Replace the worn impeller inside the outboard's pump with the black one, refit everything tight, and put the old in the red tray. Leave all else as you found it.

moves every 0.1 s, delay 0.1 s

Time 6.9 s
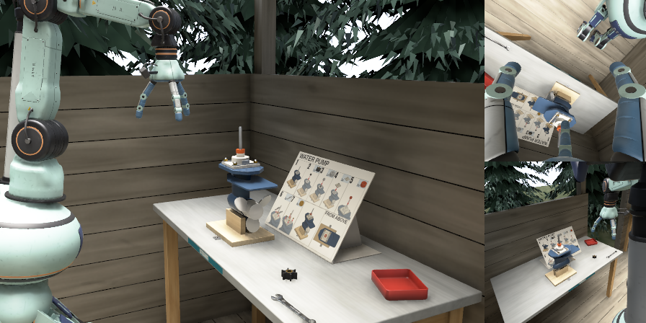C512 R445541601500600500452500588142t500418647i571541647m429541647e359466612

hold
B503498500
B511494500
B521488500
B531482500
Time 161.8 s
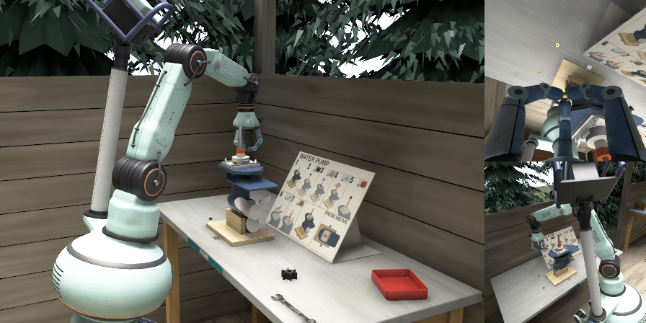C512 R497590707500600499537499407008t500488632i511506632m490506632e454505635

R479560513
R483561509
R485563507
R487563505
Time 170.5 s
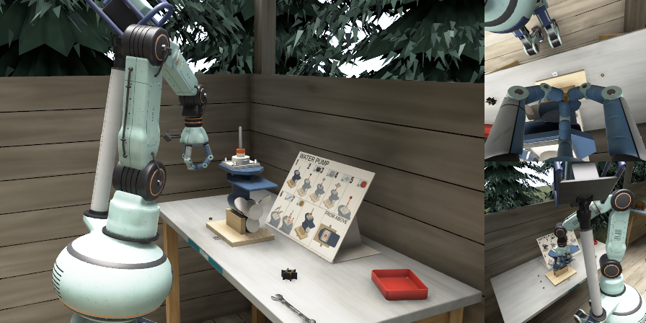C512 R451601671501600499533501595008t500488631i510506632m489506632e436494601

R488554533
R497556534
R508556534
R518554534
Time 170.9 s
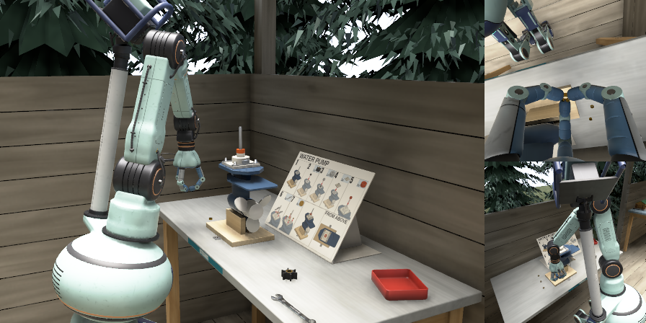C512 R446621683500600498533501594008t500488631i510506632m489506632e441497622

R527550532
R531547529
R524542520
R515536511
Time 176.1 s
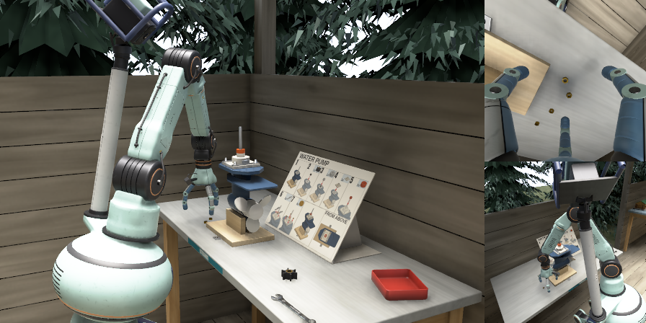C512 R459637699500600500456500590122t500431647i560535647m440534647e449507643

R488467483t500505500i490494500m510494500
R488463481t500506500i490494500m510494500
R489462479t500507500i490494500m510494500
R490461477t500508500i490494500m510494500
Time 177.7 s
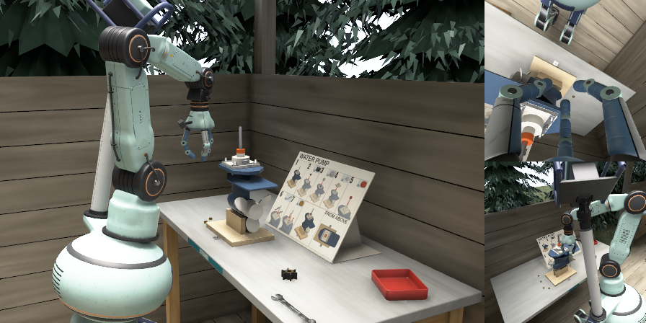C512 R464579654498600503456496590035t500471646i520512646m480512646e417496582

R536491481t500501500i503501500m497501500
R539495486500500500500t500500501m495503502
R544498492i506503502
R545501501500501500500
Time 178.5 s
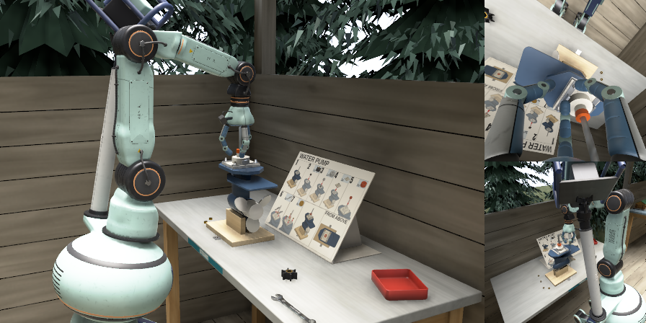C512 R494577651496600505456494590037t500474647i523513646m477513647e425493602

R510503514
R506502509
hold
hold
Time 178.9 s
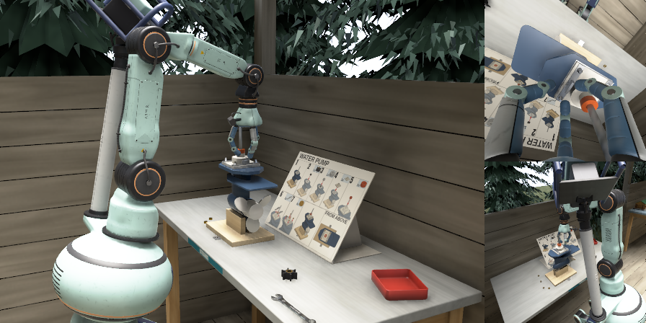C512 R500578657497600505456494590037t500474647i523513646m477513647e432494606

hold
hold
R501508500
R501515501501500501500
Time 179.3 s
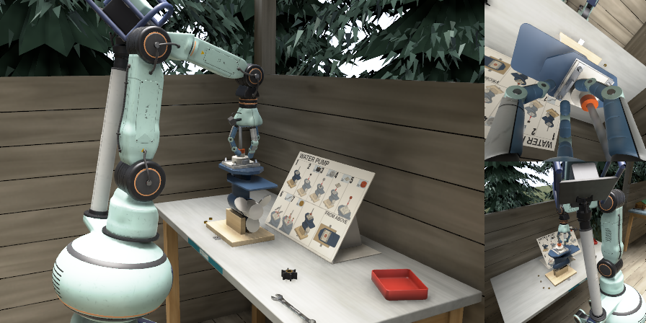C512 R500578657497600506456494590037t500474647i523513646m477513647e432494606

R501516501
R500514500
hold
R500502500
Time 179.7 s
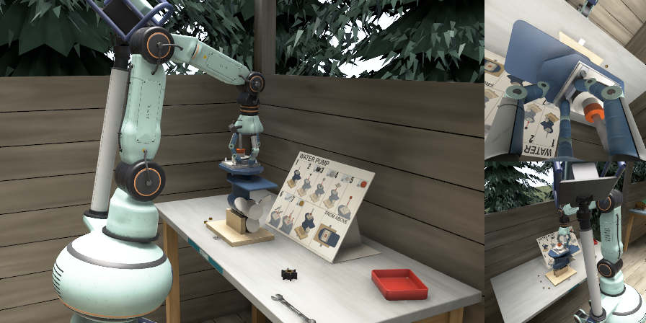C512 R500585657496600507456493590037t500474647i523513646m477513646e434494607

hold
hold
Rt500506500i496498500m504498500
hold
Rt500506500i496498500m504498500
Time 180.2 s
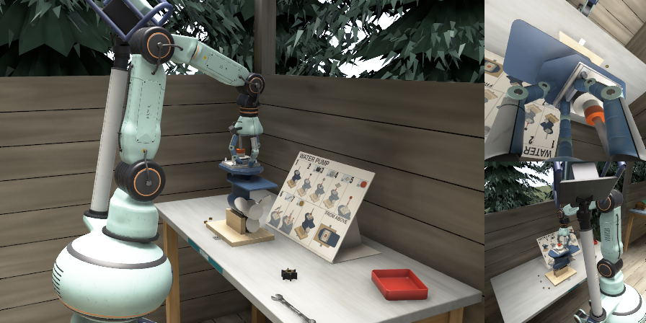C512 R500585657496600507456492590033t500477647i522512647m479512646e434494607

Rt500506500i501501500m500501500
Rt500506500m499500500
Rt500506500
Rt500506500
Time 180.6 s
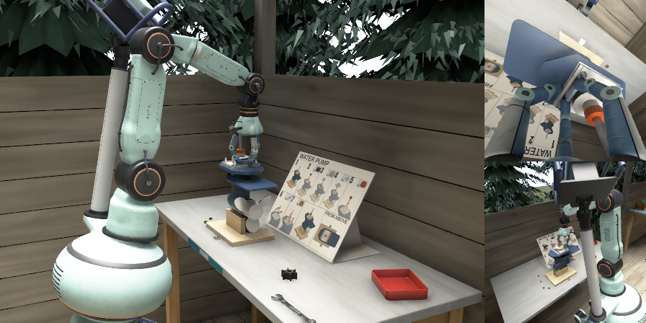C512 R500585657496600507456492590028t500484647i522513647m479512647e434494607

Rt500506500
Rt500506500
Rt500506500
Rt500502500i499499500m501499500
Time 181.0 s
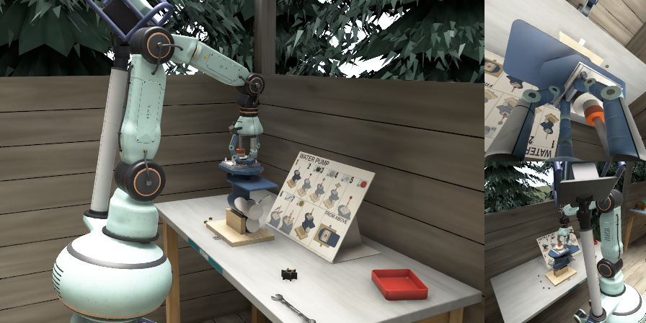C512 R500585657496600507456492590023t500491647i522513647m479512647e434494607

Rt500503498i494497498m505497498
Rt500505496i490495496m509495496
Rt500506495i489494495m511494495
hold
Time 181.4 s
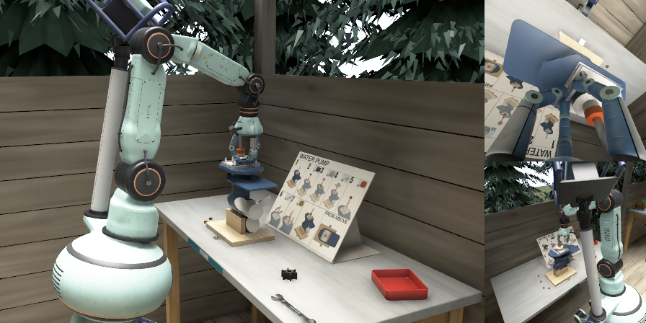C512 R500585658496600507456492590015t500498643i520510646m481509646e434494607

Rt500502499
hold
hold
R500494500
R500488500
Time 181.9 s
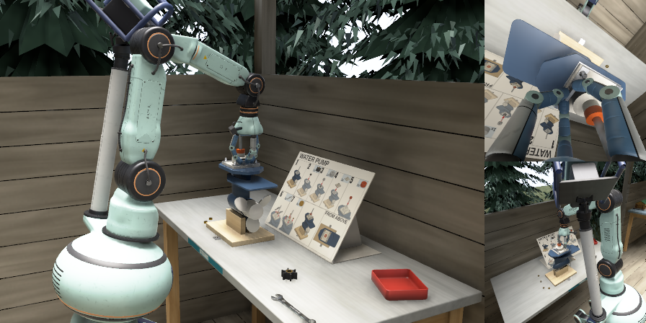C512 R500585658496600507456493590014t500499643i520509645m481509645e434494607

R500486500
R501486498
R505485489
R511485477
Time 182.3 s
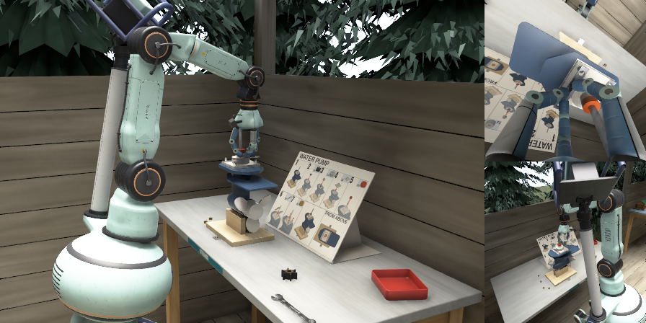C512 R500579657496600507456492590014t500499643i520509645m481508645e432494606

R519491461m510498496
R525501450
R527515448
R526528451
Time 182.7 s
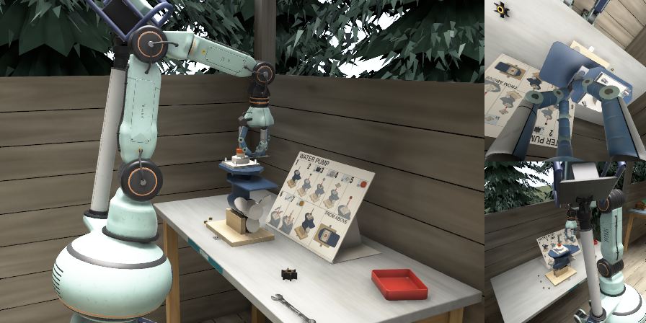C512 R510577639496600508456492590014t500499643i520509645m481508645e431494608

R523541457
R519552465i490498496
R514558475
R510562482
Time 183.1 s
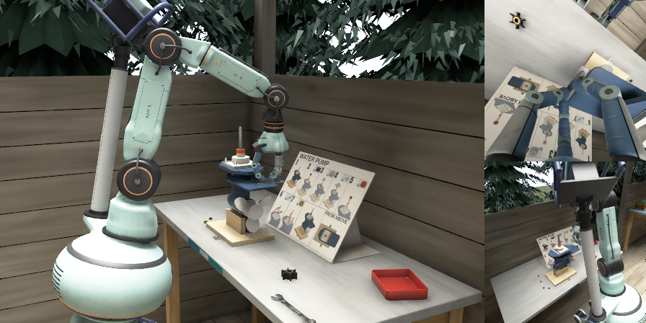C512 R519596622496600508456491590014t500499643i520509645m481508645e441496611

R506566488
R503566495
R501568499
R500564503
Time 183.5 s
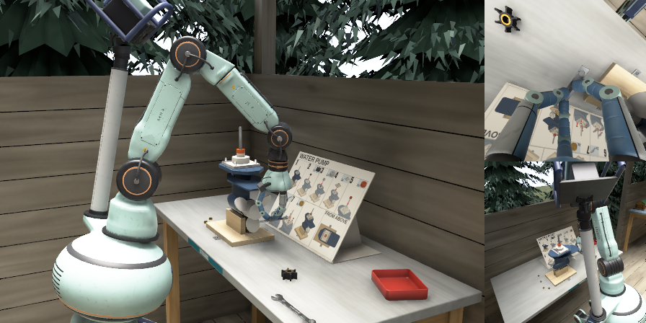C512 R522625617496600507456492590014t500499643i520509645m481508645e458501612

R498556504
R498546503
R499531501
R499518501
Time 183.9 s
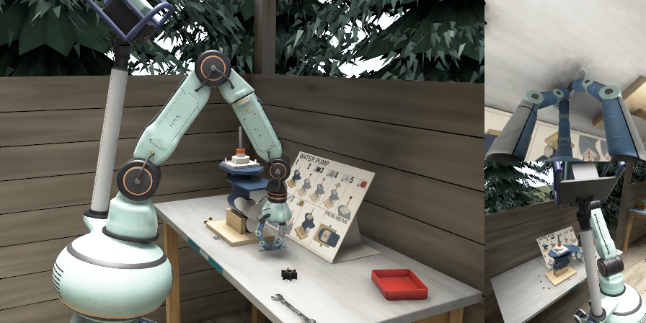C512 R521647618496600506456492590014t500499643i520509645m481508645e475510613

R499508501
hold
R500500500m510499497
Rt500502499
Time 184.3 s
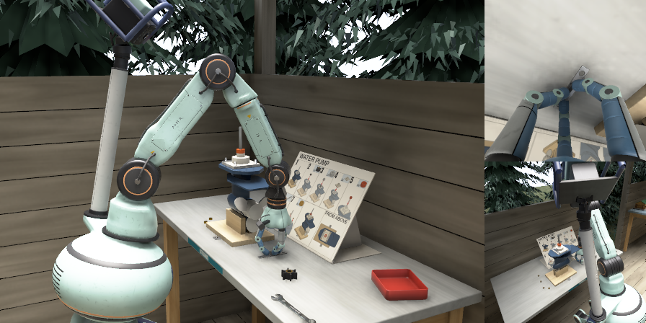C512 R521650618497600506456493590014t500499643i520509645m481508645e478513614

Rt500501499i492499497m508499497
Ri497499499m503499499
Rt500499500i501500500m499500500
Rt500496500i503502500m497501500
Rt500494501i504503500m496503500
Rt500480502i513509500m487510500
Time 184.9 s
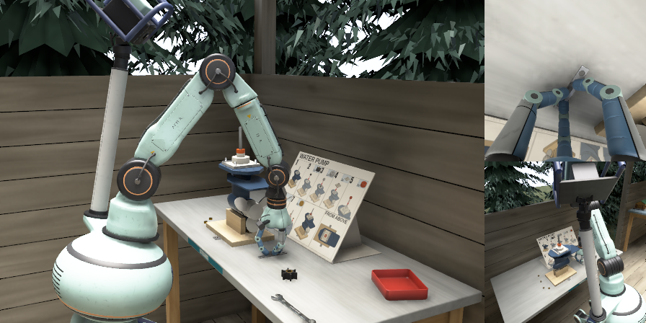C512 R521650618497600506456493590017t500497643i522509646m479509646e478513614

Rt500478503i509508501m488509501
Rt500480502i504504501m490508501
Ri497500501m494505501
Rt500495501i495498501m496504501
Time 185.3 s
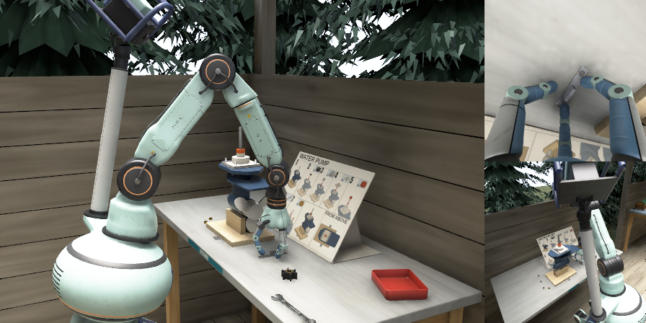C512 R521650618497600506456493590049t500475646i531517646m468517646e478513614

Ri495498500
Ri495498500m503499500
Rt500499500m507496500
Rm508495500
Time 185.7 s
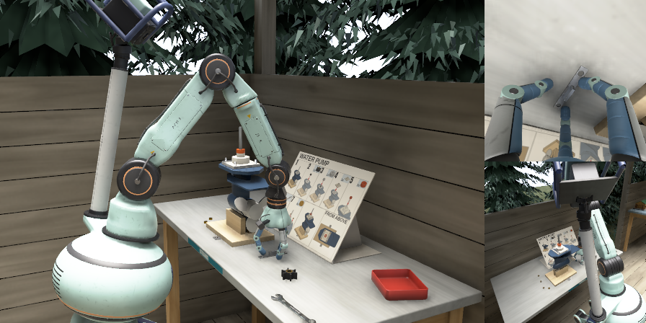C512 R521650618496600506456493590052t500470647i527516647m465521647e478513614

hold
hold
hold
hold
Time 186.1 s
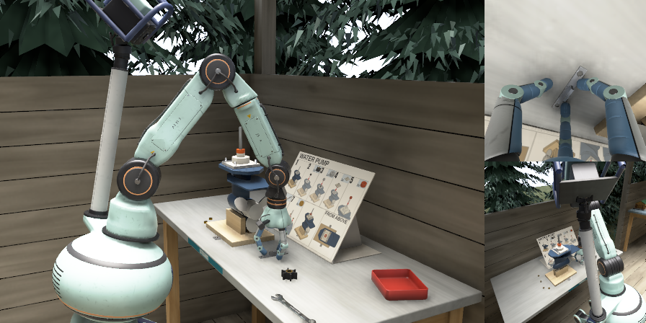C512 R521650618496600506456493590046t500469646i525515647m473516647e478513614

Ri501501500
Rt500505500i497498500m504497500
R500497500t500503499i495497498m505497498
R500492500t500506498i491494497m509494497
R500489500t500508497i488493495m512493495
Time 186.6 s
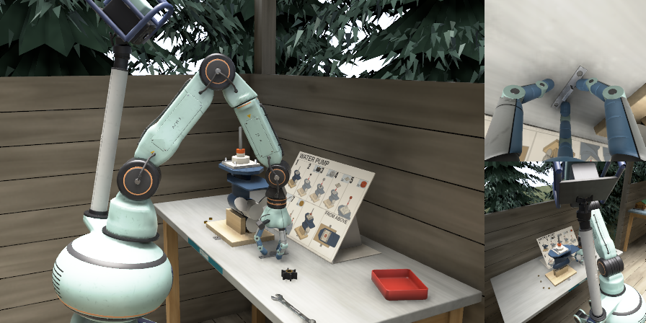C512 R521650618496600506456493590039t500472646i523513646m476514647e478512614

R501486500i491495497
R504477500t500497501i504502502m497501501
R508465500t500495503i509506504m492505504
R511453500
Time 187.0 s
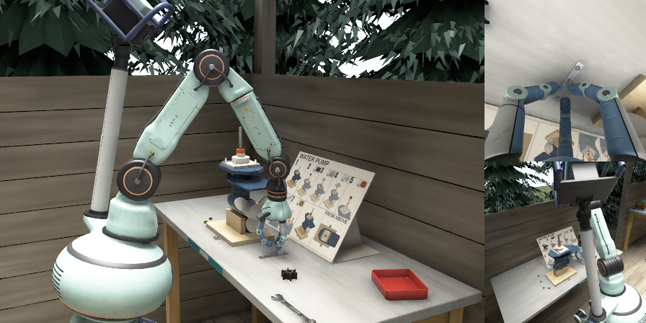C512 R522642619497600506456493590021t500478644i514508643m485509643e473509613

R513443501
R512438503
R511437505i501500500
R509437507
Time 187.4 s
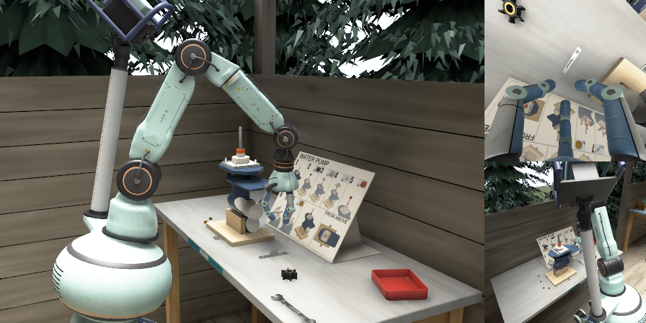C512 R527618619497600507456493590036t500474647i522513646m477513647e460502612

R508436509500501501500
R505436512499504501500
R501437515499507500500
R497437519499512500500
